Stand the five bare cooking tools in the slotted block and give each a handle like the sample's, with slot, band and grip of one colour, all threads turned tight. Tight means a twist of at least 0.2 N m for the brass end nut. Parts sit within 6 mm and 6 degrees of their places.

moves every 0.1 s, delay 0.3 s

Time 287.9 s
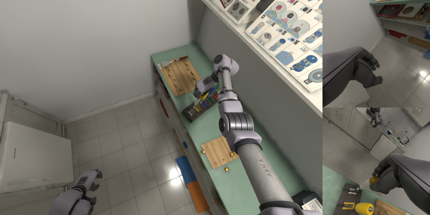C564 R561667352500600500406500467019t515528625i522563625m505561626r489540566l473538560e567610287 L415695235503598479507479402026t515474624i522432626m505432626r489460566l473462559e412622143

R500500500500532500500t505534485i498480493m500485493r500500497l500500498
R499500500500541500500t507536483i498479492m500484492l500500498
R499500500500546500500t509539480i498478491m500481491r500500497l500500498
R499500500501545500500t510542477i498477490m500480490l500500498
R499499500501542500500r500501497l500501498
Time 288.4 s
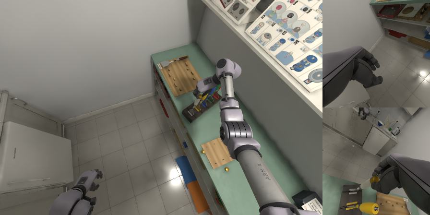C564 R561667353500600500400500494015t512531624i522562625m505562625r489540561l473538556e571620279 L415695235503598479507479402026t515474624i522432626m505432626r489460566l473462559e412622143

R499499500501537501500t511541478l500501498
R500499501501531500500t511538481i498479491m500482491r500501498l500501498
R501499501500526500500t511531487i499483493m500485493r500501498l500501498
R500499500500522500500t511533485i498481492m500484492r500501499
R500499500500519499500t511536482i498480491m500483491r500502499l500501499
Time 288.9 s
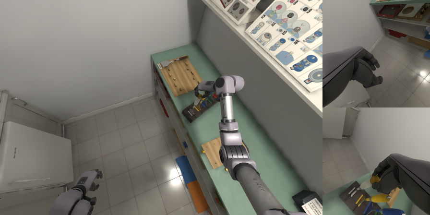C564 R560667352500600500424500565014t510532624i522561625m505562625r488541557l473538553e573637261 L415695235503598479507479402026t515474624i522432626m505432626r489460566l473462559e412622143

R500500500500516499500t511537482i498479491m500482491l500501499
R500499501500513499500
R500499501500511500500t512538481
R500499501500510500500
R500499500500509499500
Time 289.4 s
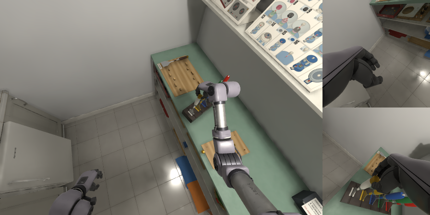C564 R560667352500600500454500589015t511532624i522561625m505562625r488543555l472540551e568642255 L415695235503598479507479402026t515474624i522432626m505432626r489460566l473462559e412622143

R500499500500508499500
R500499500500505500500
hold
Rt513538481i498479491
R500499501500499500500
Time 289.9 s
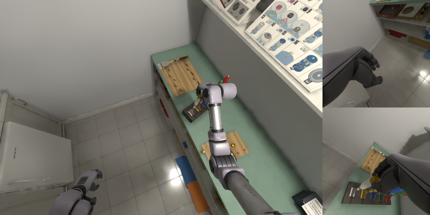C564 R560667352500600500470500595015t511532624i522561625m505562625r488543555l472540550e564643254 L415695235503598479507479402026t515474624i522432626m505432626r489460566l473462559e413622143

R501499501500492500500
R501499500500486499500
R501499500500489499500
hold
hold
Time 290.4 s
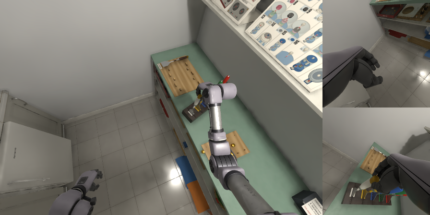C564 R560667353500600500466500594015t512532624i522561625m505561625r488543555l472540550e565643254 L415695235503598479507479402026t515474624i522432626m505432626r489460566l473462559e412622143

hold
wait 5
Rt505521493i499488496m500491496
Rt501500500i500499500m500499500
Rt500499500i500501500m500501500
hold
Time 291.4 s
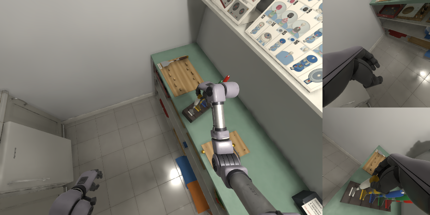C564 R560667353500600500457500590015t515531624i522562625m505561624r488543555l472540550e567642255 L415695235503598479507479402026t515474624i522432626m505432626r489460566l473462559e412622143

Rt500501500i500501500m500501500
Rt500500499i500501500m500501500
Rt501496500i500505500m500505500
Rt501492499i501509499m500509500r500498505l500499504
Rt501492500m500509500r500497506l501498506
R500500500t500495500i500504500r500499506l501498507
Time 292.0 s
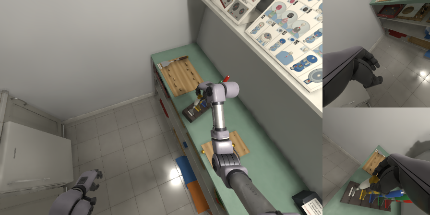C564 R560667353501600500457500590020t514528624i522565626m505563625r488543555l472540550e567642255 L415695235503598479507479402026t515474624i522432626m505432626r489460566l473462559e412622143

Rt500499500r500499505
Rr500499505l500500503
Rt500501500l500500502
hold
hold
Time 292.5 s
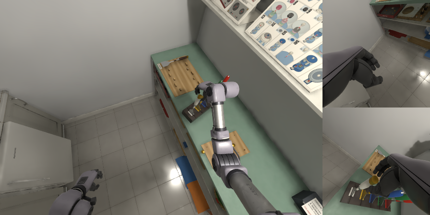C564 R560667353501600500457500590037t515520624i523572625m505572625r489541563l473538558e567642255 L415695235503598479507479402026t515474624i522432626m505432626r489460566l473462559e412622143

hold
hold
hold
R500501500
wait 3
R500493500
R501486498t500499500i500502500m500501500
R508478493
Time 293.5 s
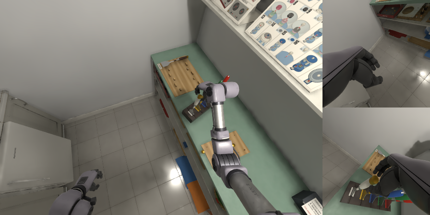C564 R560667353501600500457500590036t515521624i523572626m505572625r489540566l473538559e566642255 L415695235503598479507479402026t515474624i522432626m505432626r489460566l473462559e412622143

R517474486500501501500
R530474476500503500500
R540479468500503500500
R545486463499503500500
R546494462499503501500
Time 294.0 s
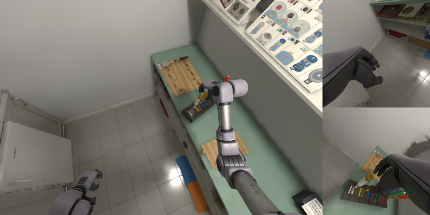C564 R565657348500600501458499591038t515520624i523574626m505573625r489540566l473538559e571642254 L415695236503598479507479402026t515474624i522432626m505432626r489460566l473462559e412622143

R542506465500503501500
R541517466500503501500
R540526466499503501500
R540533466499503500500
R538537468500503500500
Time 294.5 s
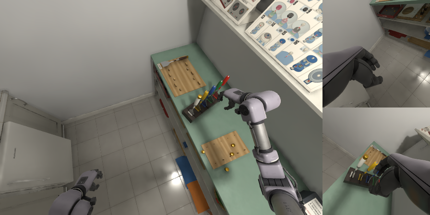C564 R588655330501600501464500593038t515520624i523574626m505573625r489540566l473538559e606636235 L415695235503598479506479402026t515474624i522432626m505432626r489460566l473462559e412622143

R537540469500503501500
R535542471500503501500
R533544473
R530547475501502500500
R528550477501503500500
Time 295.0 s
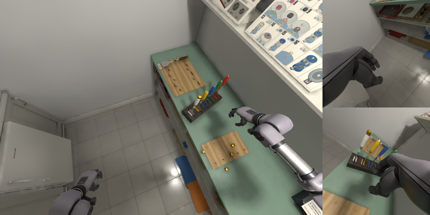C564 R608673313500600500469500595038t515520624i523574626m505573625r489540566l473538559e633611213 L415695235503598479506479402026t515474624i522432626m505432626r489460566l473462559e412622143

R526554478
R524554480500502499500
R523553482500502499500
R523555481499502500500
R522552482500502500500
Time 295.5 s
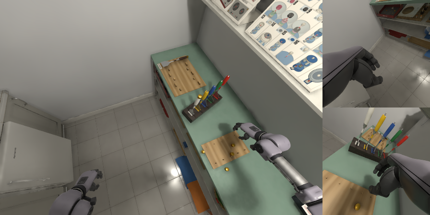C564 R623699300500600500473499596038t515520624i523574626m505573625r489540566l473538559e630615204 L415695235503598479507479402026t515474624i522432626m505432626r489460566l473462559e412622143

R521548483500502499500
R516536487
R510522492
R505510496
hold
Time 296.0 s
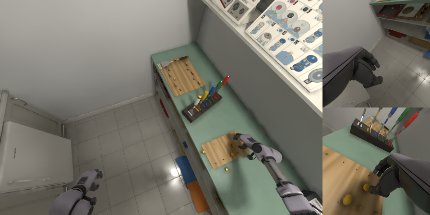C564 R635726290500600500477500597038t515520624i523574626m505573625r489540566l473538559e619629206 L415695235503598479507479402026t515474624i522432626m505432626r489460566l473462559e413622143

hold
R500500501
hold
R500500500
hold
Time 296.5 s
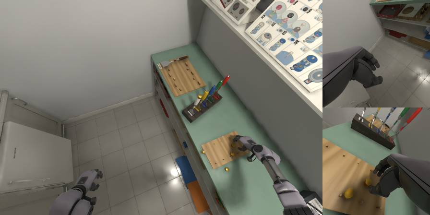C564 R636730289500600500476500597038t515520624i523574626m505573625r489540566l473538559e616631209 L415695235503598479507479402026t515474624i522432626m505432626r489460566l473462559e412622143

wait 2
R500505501
R499512501
R497517502
R498520502t500501500i500498500m500499500
R499518501t500505500i499494500m500496500
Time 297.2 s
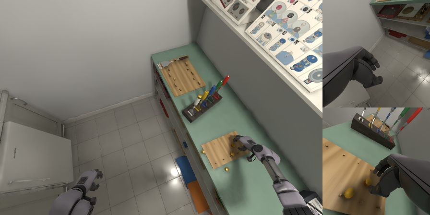C564 R637731289500600500476500597038t515520624i523574626m505573625r489540566l473538559e616632210 L415695235503598479506479402026t515474624i522432626m505432626r489460566l473462559e412622143

R499515500
R500511500i499494500m500496500
R500507500t500503500i499494500m500496500
Rt500503500i499494499m500496500
Rt500503500i499494499m500496500
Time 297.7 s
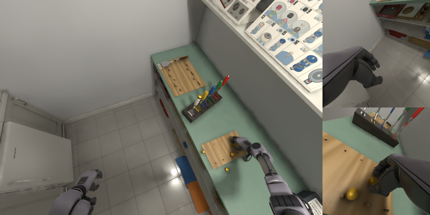C564 R636740290500600500476500597031t515524624i522569626m505570625r489540566l473538559e610636218 L415695235503598479507479402026t515474624i522432626m505432626r489460566l473462559e413622143

Rt500504500i499494500m500496500
R500500500t500504500i500496500m500496500
Rt500499500i500502500m500495500
Rm500495500
Rt500502500i500498500m500501500
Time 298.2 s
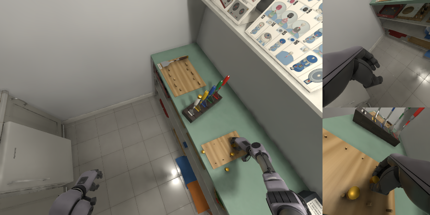C564 R636742290500600500476500597021t515527624i522562625m505565625r489540566l473538559e609637220 L415695235503598479507479402026t515474624i522432626m505432626r489460566l473462559e412622143

Rt500508498i500494499m500499499r500500499
Rt501513497i499492498m500498498r500500497l500500497
Rt501509498i500495499
R500499500t501509498m500496499r500500497
R501494500i500495499r500500497l500500498
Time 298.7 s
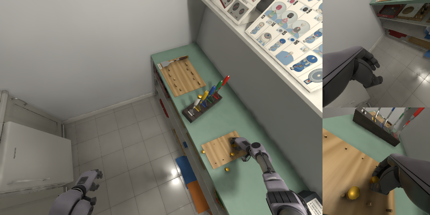C564 R636742290500600500476500597019t515528624i522561626m505562625r489540566l473538559e609637220 L415695235503598479507479402026t515474624i522432626m505432626r489460566l473462559e412622143

R500487501l500500498
R498477503500499500500m500496498r500500497l500500498
R492468506500497500500
R482462514500494500500t501510498i500494498r500501497l500501498
R472461523500491501500t501512497i499493498m500495498l500501498
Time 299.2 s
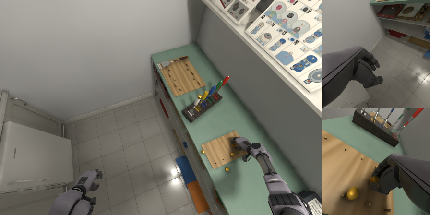C564 R636739290500600500476500597017t515529624i522561626m505562625r489540561l473538555e611636217 L415695235503598479507479402026t515474624i522432626m505432626r489460566l473462559e412622143

R466462530500488501500t501513497r500501498l500501498
R463462531500487500500r500501498l500501498
R463463531501487500500
R466466529500488501500r500501499l500501499
R475474522500490501500
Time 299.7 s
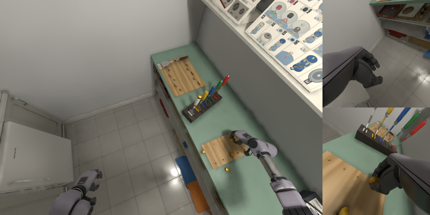C564 R625721298500600500464500593017t515529624i522560626m505562625r488541557l473539553e616632209 L415695235503598479506479402026t515474624i522432626m505432626r489460566l473462559e412622143

R484483514500494500500
R493493505500497500500
hold
R500500500500500501500
hold
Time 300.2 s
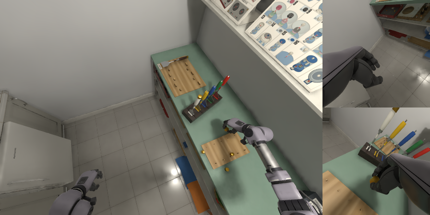C564 R610706311501600500447500585016t515530624i522561626m505562625r488542556l472540551e615633215 L415695235503598479507479402026t515474624i522432626m505432626r489460566l473462559e413622143

B501500499
B506505492
B517514479
B529524465
B538532454
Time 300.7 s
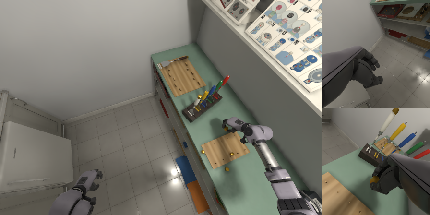C564 R610705312500600500447500585016t515530624i522561626m505562625r488542556l472540551e615633215 L415695236503598479506479402026t515474624i522432626m505432626r489460566l473462559e412622143

B544536448
B544536448
B540532451
Rt502512497i499492497r500501500 B533527459
B522518473
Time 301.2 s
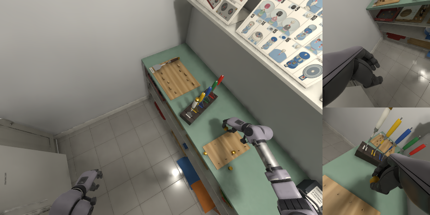C564 R611706309499600500449500586016t515530624i522561626m505562625r488542556l472540551e614633213 L414696238502598479504479402026t515474624i522432626m505432626r489460566l473462559e410623146

B510508488
hold
hold
hold
hold
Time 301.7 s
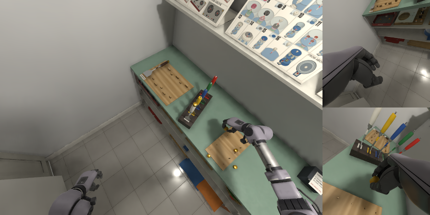C565 R608703312499600500446499584016t515529624i522560626m505562625r488543556l472540551e614631216 L414692235503598479507479403026t515474624i522432626m505432626r489460566l473462559e412620142

hold
R496494504500499500500
R492487508500497500500
R485475516500495500500
R478465523499493501500
